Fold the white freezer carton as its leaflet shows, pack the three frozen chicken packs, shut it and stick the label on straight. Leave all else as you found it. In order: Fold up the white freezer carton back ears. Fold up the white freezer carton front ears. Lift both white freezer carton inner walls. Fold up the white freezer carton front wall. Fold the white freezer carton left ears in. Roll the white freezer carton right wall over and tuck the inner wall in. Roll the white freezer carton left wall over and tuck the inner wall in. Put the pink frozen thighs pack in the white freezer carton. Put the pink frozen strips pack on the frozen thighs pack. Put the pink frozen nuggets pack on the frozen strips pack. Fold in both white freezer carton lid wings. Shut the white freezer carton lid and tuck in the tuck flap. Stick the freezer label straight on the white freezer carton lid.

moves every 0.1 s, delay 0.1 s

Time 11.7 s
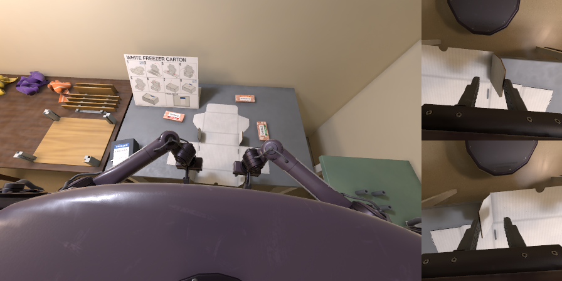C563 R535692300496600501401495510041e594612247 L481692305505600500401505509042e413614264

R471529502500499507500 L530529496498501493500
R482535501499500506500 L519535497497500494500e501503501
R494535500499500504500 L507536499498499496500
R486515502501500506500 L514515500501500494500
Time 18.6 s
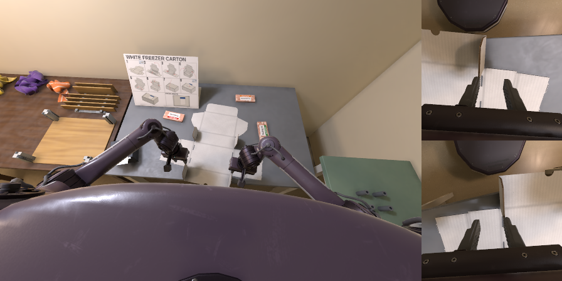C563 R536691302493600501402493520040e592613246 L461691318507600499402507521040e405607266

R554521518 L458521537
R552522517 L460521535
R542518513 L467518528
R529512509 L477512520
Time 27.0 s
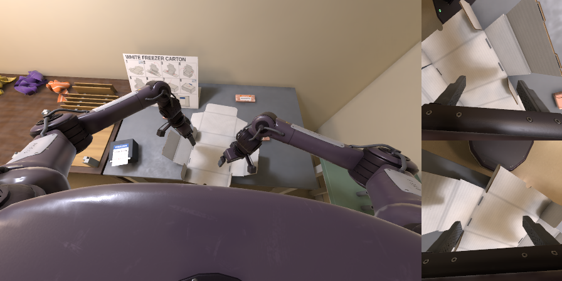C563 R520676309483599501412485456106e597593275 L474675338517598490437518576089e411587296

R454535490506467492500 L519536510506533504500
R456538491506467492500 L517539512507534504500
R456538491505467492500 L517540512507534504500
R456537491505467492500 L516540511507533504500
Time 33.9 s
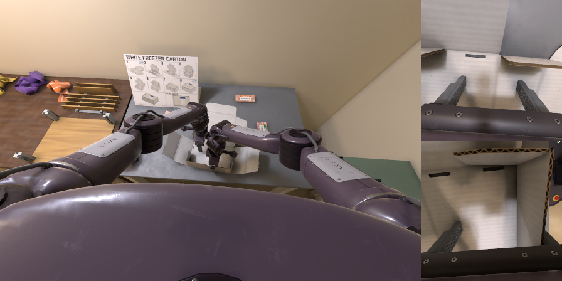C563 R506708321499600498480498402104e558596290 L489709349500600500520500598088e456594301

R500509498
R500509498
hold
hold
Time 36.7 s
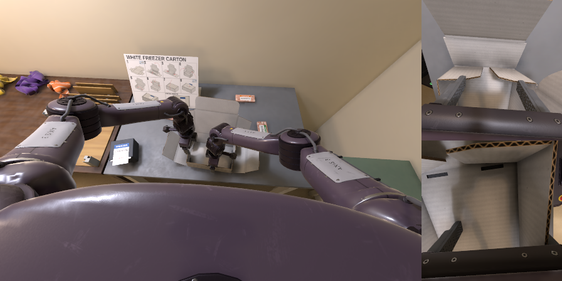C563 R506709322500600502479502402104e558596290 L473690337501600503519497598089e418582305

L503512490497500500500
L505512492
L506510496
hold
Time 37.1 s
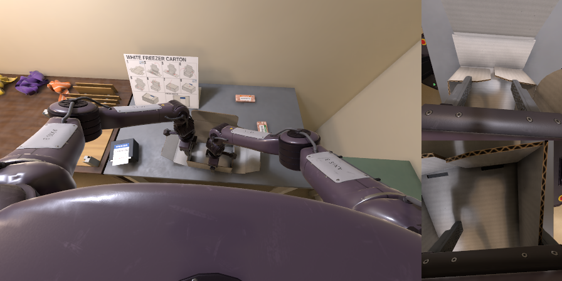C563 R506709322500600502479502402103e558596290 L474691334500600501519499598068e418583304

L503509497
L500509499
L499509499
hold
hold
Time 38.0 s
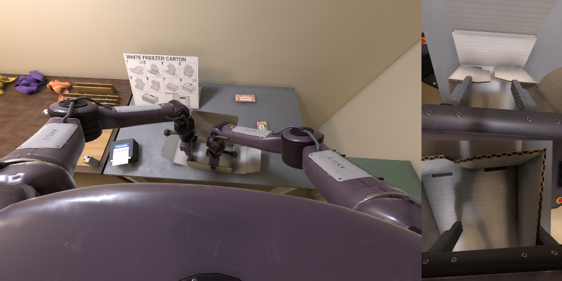C563 R507705321501600501483501402108e559595290 L474691333500600501519499598068e418583303

R512449497498507501460
R526457496498516502460
R541466496497526503460e551488492
R552474496497534504500e556490483
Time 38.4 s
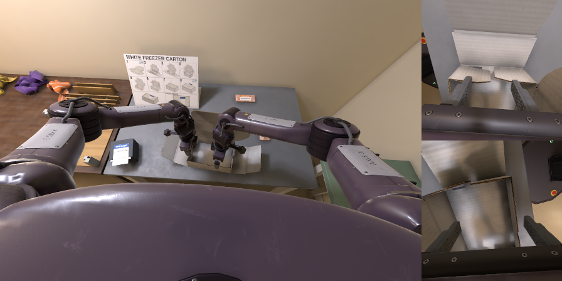C563 R514685320498600500467499406105e575588293 L474691333501600501519499598068e418583303

R557476496497537504460e557490475
R558478496497538504471e554489470
R557482496497538504500
R558487497497537504500
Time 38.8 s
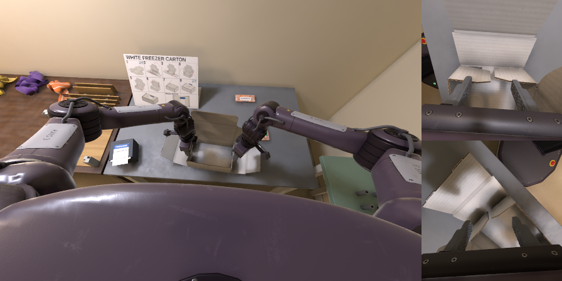C563 R538675319491600499422492438067e599583282 L474691333500600501519499598068e417583303

R559494499497537504500
R558502500497537504500
R550516499497535504500
R539528498497531504500
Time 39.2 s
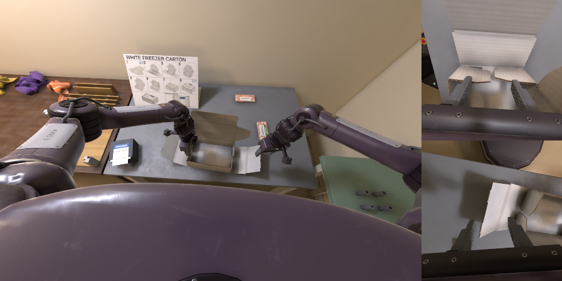C563 R564674318485599501402485490055e616578266 L474691333500600501519499598068e417583303

R518535499498520504500
R498536502500509504500e492513502
R476526504501503506500
R462513506502501508500
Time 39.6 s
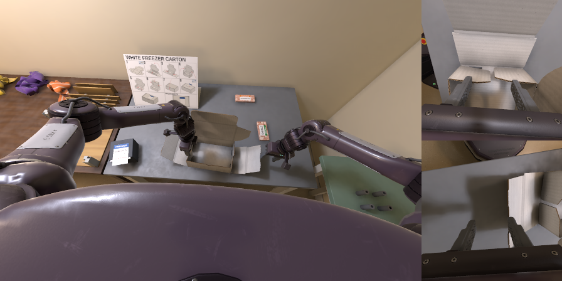C563 R569689318478598503404478516055e617582260 L473691333500600501519499598068e417583303

R455503507502500508500
R454497507502500508500
R455495507
R455497507500499502500
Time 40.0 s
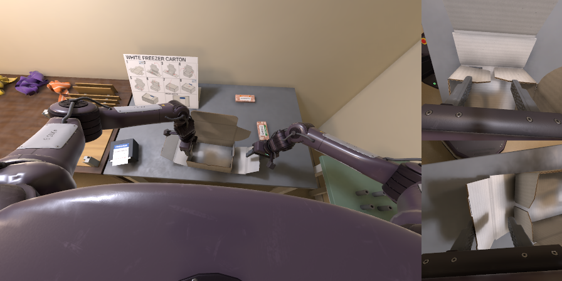C563 R551690321467594506407466516055e612588263 L474691333500600501519499598068e417583303

R457502507e479511519
R461506507e477510518
R463505506500500498500e475511518
R466504506501500495489e474510517
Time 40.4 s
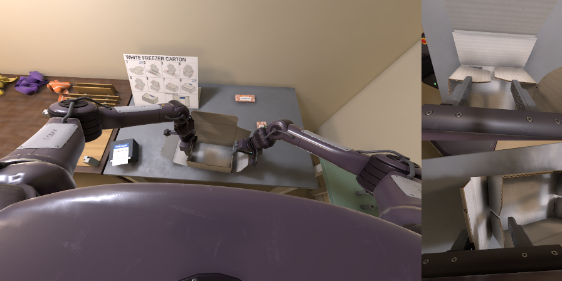C563 R533691324467594506407466515055e603592270 L474691333500600500519500598068e418583303

R478508508506501489500e477508514
R489515510512501483484
R498518509515501482500
R502520508515501485477
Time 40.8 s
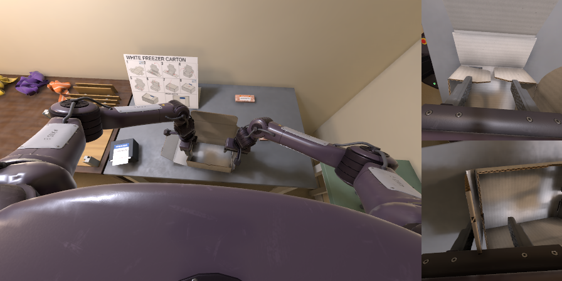C563 R526691329487598516402485515047e594595278 L474691334500600501519499598068e418583304

R506523506515502487500
R504526505515502490489
R506531501511501494500
R499503502500500500506 L500500502
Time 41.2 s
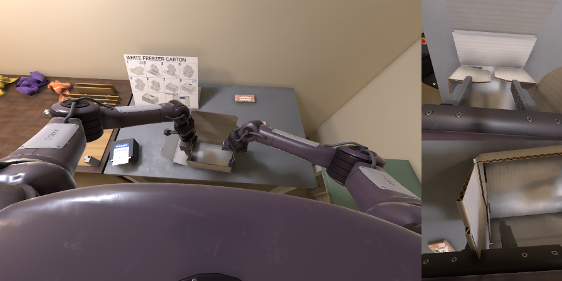C563 R528690333502596526401498517025e589597280 L474691335500600501519499598068e418583305

R500504502
hold
R499508501504500501500
hold
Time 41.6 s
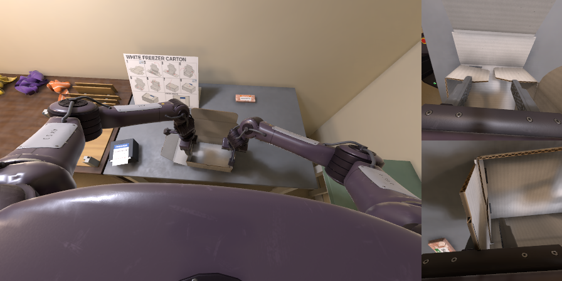C563 R528689331503597523401499517031e589597278 L474690334500600500519500598068e418582303

R502507499
R503506498502500501524
R503500497 L500505499
R505491494501500500500 L500508499
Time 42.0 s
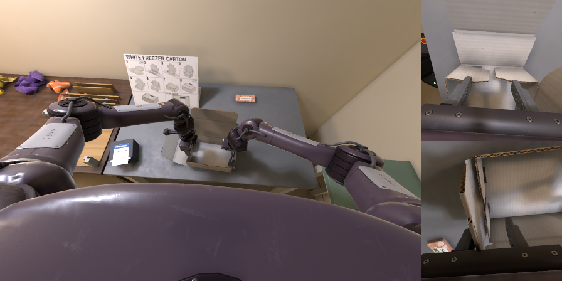C563 R528689331503597524401499517053e589597278 L474690334500600500519500598068e418582303

R515482487495500501500 L500509499
R527476480487500503500e519488497
R536476481486500504500
R540479484488500504500
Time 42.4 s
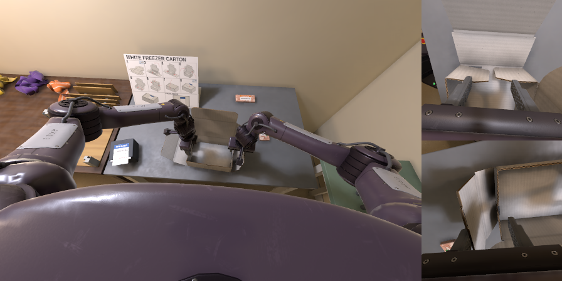C563 R536681325500599513401498517055e595594277 L474691334500600501519499598067e418583304

R543484487492499505500
R545489490497499505500
R546494491499500504500
R544498492500500504500
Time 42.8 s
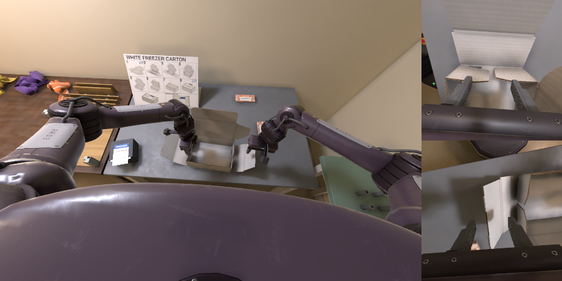C563 R554675320493600504402492516055e608588268 L474691334500600501519499598067e418583303

R534501494500500503500
R522501497
R510500499
R502500500500500500500
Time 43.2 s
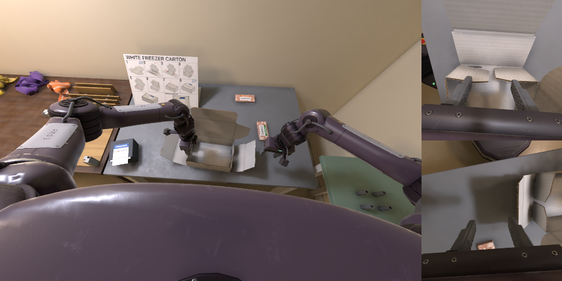C563 R568675318489599504402489516055e617582260 L474691334500600501519499598067e417583304

hold
hold
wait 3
R499501499
hold
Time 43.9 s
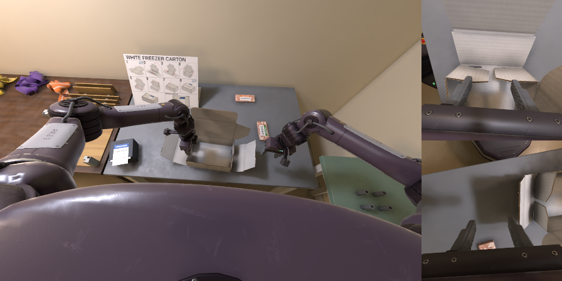C563 R568675318489599504402489516055e617582259 L474691334500600501519499598067e418583304

hold
hold
R497522505500500505500
R493541509499499510500e489514506
R482533508500499511500
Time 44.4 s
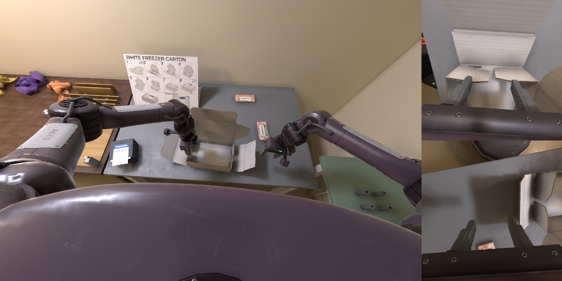C563 R568679319486599504402486516055e617584259 L474691334500600501519499598067e418583304

R471514509502499510500
R462503506502500509500
R457497506501500509500
R452495507
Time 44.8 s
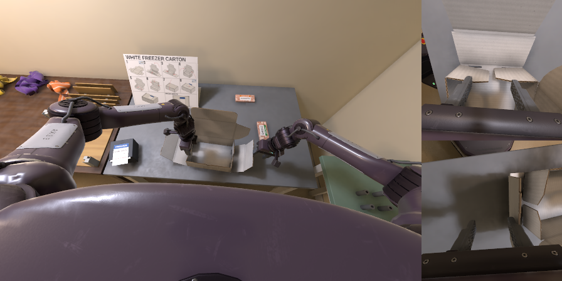C563 R557687322471596505406471515054e612589261 L474691334500600501519499598067e417583303

R453496507
R458501507
R462510506
R464514505500500498500e473511517
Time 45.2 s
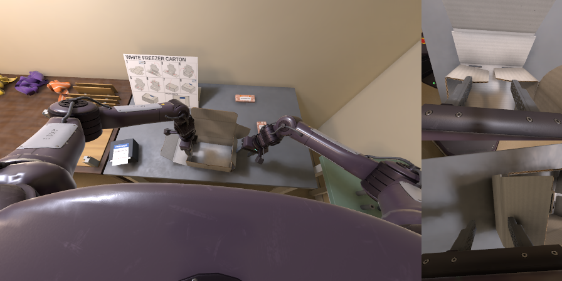C563 R538686325466594505407466515055e604594267 L474691334500600501519499598067e418583303

R465513506501500496489e471509518
R475512509506501489500e475508514
R490513510512502482485e482506509
R500510510515502481500
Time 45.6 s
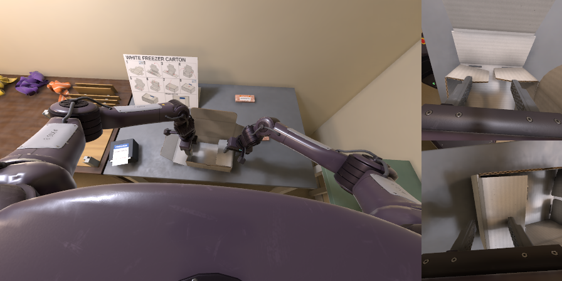C563 R525692328474596508405473514055e593599273 L474691334500600501519499598067e418583303

R505509509514502483478
R504508509513503486500
R503509509512503489490
R505512505508502494500
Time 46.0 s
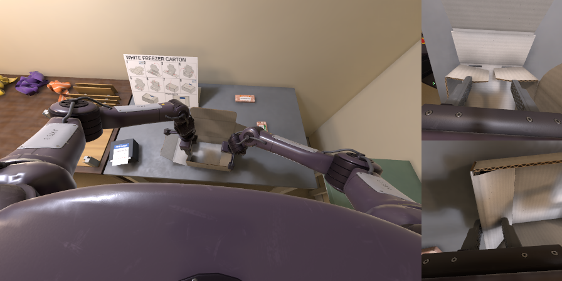C563 R526696332500596529401496515033e588600275 L474691335500600501519499598067e418583304

R504515502503500499489
R506518503
R507523504500500500500
R508529505
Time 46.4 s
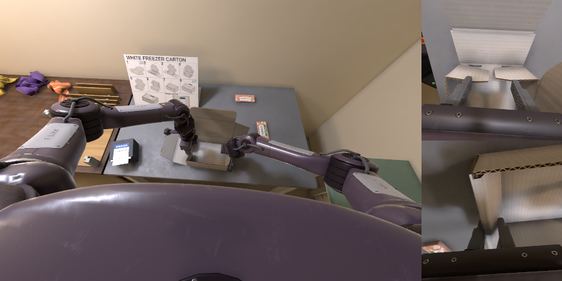C563 R528698334505593536401499515020e588601276 L474691336500600501519499598068e418583305

R509531503
R510532501500501498500
R510533499
R500501502499500500500 L500502503
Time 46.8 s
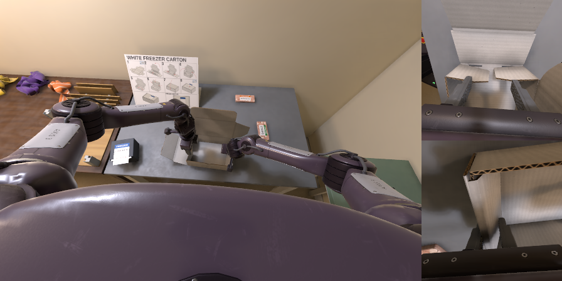C563 R528701336503593538401497515023e588601276 L475691336501600501519499598068e420583306

R501501502499500500500 L500498503
hold
hold
R501501497
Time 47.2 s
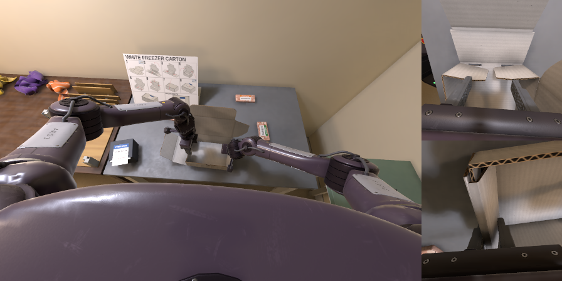C563 R528701334502593538401496515019e588601273 L474690335500600500519500598068e418582303

hold
hold
R501501498500500498492
hold
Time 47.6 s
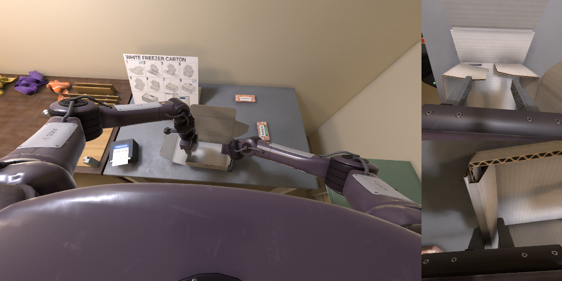C563 R528701334502592538401496516018e589601273 L474690334500600500519500598068e418582303

hold
R501501499499500499500
L500499498500498499506
L498494497500495500500
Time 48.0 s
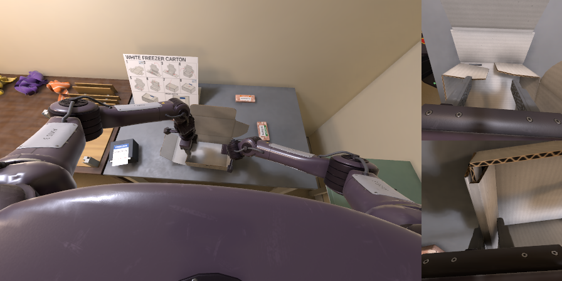C563 R528701334502592538401496516017e589601273 L474690334500600500519500598068e418582303

L496491498501494500500
R500501498 L494496499
R500501499499499498513 L493503499
R500500500498498496500 L496507499
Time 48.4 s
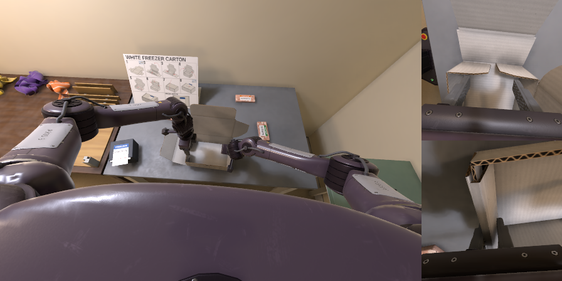C563 R528701334503593538401496516016e589601273 L473688334501600501513499599074e415582302

R500500501497497495500 L499509500
R500501501 L500509499
R500503500 L500509498
R501507500 L500511498
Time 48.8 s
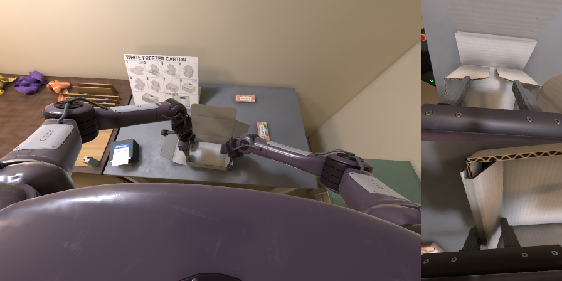C563 R528702334506593535401501513030e586602274 L472690334501600501513499599073e416583302

R501509500 L500512498
R501509501 L500512498499500500500
R502508501500500500491
R504505500e499498502
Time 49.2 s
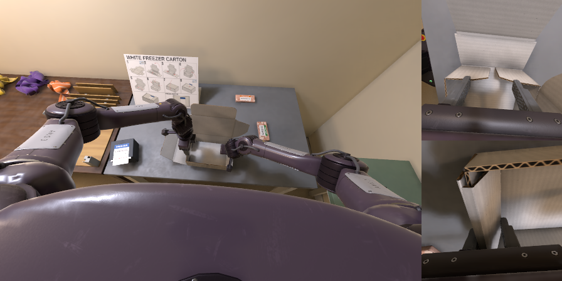C563 R528705335506593535401501513030e584603276 L472691335500600501513499599073e417583303

R505502499500500500483
R505500500
R506500500
hold
